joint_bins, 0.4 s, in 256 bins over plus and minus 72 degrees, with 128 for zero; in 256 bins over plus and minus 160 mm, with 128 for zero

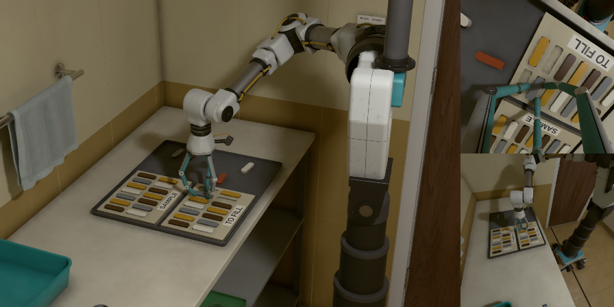R joints 77 51 -106 112 70 -69 -15, 504 -221 29, 0 0 -100, 14 99 0, 33, tips 0 -23 200, 20 12 200, -19 11 199. Torso joints 441. Base. Camera -88 1541 1188, 24 -84 -48, -96 -27 -1

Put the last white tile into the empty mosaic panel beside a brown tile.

131 136 127 134 130 127 107 55 128 126 128 130 129 128 126 129 128 128 128 128 128
